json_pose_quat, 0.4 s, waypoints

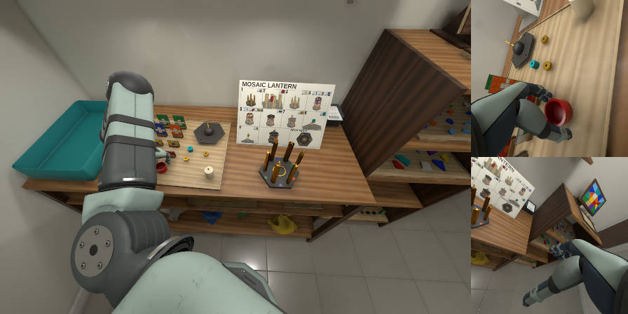R 404 -251 422, 1 0 -100, 100 0 1, 81, tips 13 -10 103, 18 89 104, 3 90 105, -11 90 102. L 303 563 37, -23 12 -97, -97 2 23, 66, tips 13 0 105, 20 -78 105, 5 -79 105, -9 -34 56. Base. Head 33 53. Camera 115 42 685, 51 33 -80, 55 -84 0
{"right": {"position": [0.404, -0.251, 0.422], "rotation": [0.003, 0.707, 0.707, 0.002], "gripper": 0.081, "thumb": [0.013, -0.010, 0.103], "index": [0.018, 0.089, 0.104], "middle": [0.003, 0.090, 0.105], "ring": [-0.011, 0.090, 0.102]}, "left": {"position": [0.303, 0.563, 0.037], "rotation": [0.040, 0.688, -0.714, -0.123], "gripper": 0.066, "thumb": [0.013, 0.000, 0.105], "index": [0.020, -0.078, 0.105], "middle": [0.005, -0.079, 0.105], "ring": [-0.009, -0.034, 0.056]}, "base": [0.000, 0.000, 0.000], "head": [0.578, 0.920]}

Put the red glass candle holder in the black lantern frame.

{"left": {"position": [0.302, 0.563, 0.034], "gripper": 0.055, "thumb": [0.013, -0.006, 0.105], "index": [0.020, -0.072, 0.105], "middle": [0.005, -0.072, 0.105]}}
